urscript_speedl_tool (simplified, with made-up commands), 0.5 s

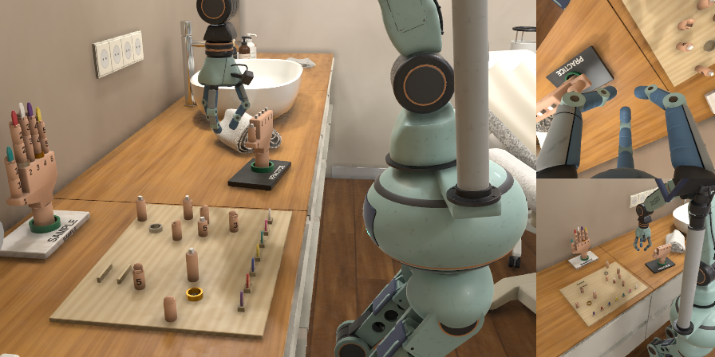R -105 312 1144, -1 100 0, -97 -1 -23, 30, tips 0 -23 146, 20 12 147, -20 11 146. Base. Camera 482, 0 36 93, 100 1 0

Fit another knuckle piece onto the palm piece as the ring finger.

speedl(in_tool([0.123, 0.215, 0.085, 0.00, -0.01, 0.04]), a=5)
rq_move(200)
set_thumb([0.000, 0.000, 0.000])
set_index([0.000, 0.000, 0.000])
set_middle([0.000, 0.000, 0.000])
set_base([0.000, 0.000, 0.000])
